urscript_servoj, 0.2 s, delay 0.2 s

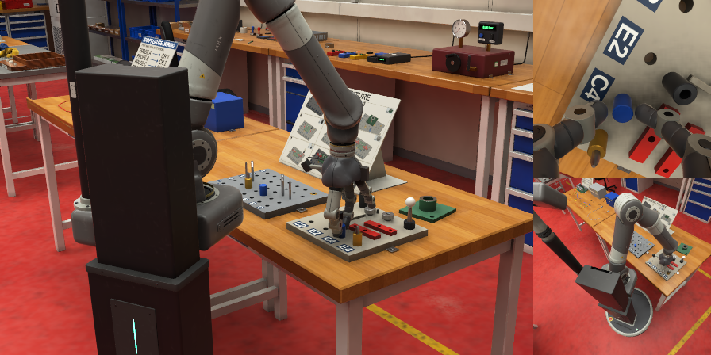R joints 28 15 -22 134 1 37 -65, 308 -277 52, 0 0 -100, 100 -5 0, 28, tips 0 -28 176, 30 125 157, 0 24 178, -30 124 157. Torso joints 732. Base. Camera -1105 -778 674, 85 42 -32, 44 -90 -3
servoj([0.4804, 0.2639, -0.3880, 2.3465, 0.0244, 0.6488, -1.1316])
rq_move(207)
set_thumb([0.000, -0.028, 0.176])
set_index([0.030, 0.125, 0.157])
set_middle([0.000, 0.024, 0.178])
set_ring([-0.030, 0.124, 0.157])
set_torso([0.732])
set_base([0.000, 0.000, 0.0000])

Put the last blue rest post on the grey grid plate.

servoj([0.4732, 0.2701, -0.3905, 2.3523, 0.0273, 0.6295, -1.1124])
rq_move(231)
set_thumb([0.000, -0.021, 0.176])
set_index([0.030, 0.124, 0.157])
set_middle([0.000, 0.016, 0.178])
set_base([0.000, 0.000, -0.0004])
